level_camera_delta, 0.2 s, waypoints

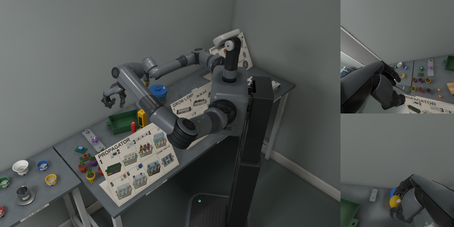R -165 1098 1637, 0 100 0, -14 0 99, 28, tips 16 23 123, 25 67 125, 6 67 124, -14 43 56. L -259 854 1101, 0 100 0, 99 0 -16, 33, tips 17 -22 124, 26 -72 125, 6 -71 124, -13 -40 67. Base. Camera 1366, -1 64 77, 100 1 0

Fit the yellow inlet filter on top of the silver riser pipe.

R499500499500500500485t502520495i499489497m500492497r500500500 L500500498500500500499t500500500i500501500m500500500r500500499 B500500472
